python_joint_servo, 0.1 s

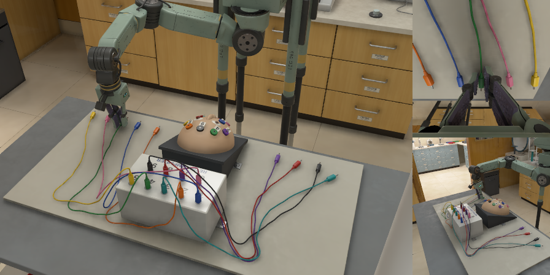R joints 78 104 -90 90 -74 99 13, 657 -290 39, -15 0 -99, 0 -100 0, 11. Torso joints 618. Base. Camera 1649 409 896, -73 -30 -62, -37 93 -2
arm.servo_j([1.354, 1.815, -1.571, 1.572, -1.295, 1.721, 0.224])
arm.gripper.move(0.011)
torso.move(0.618)
base.move(0.000, 0.000, 0.000)

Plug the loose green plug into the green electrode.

arm.servo_j([1.334, 1.840, -1.537, 1.576, -1.254, 1.744, 0.250])
arm.gripper.move(0.000)
